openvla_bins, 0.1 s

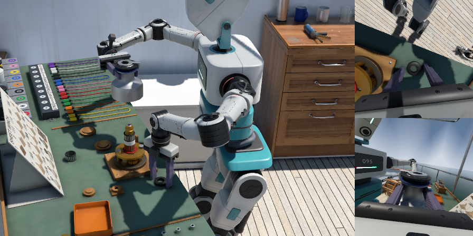R -198 -173 1919, 46 47 -76, -89 21 -41, 58. L -60 230 1813, -1 87 50, 77 32 -55, 66. Base. Camera 1116, 2 -87 -50

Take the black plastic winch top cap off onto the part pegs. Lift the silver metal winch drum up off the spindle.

128 128 128 128 128 128 96 128 127 127 128 128 128 131 128 128 128
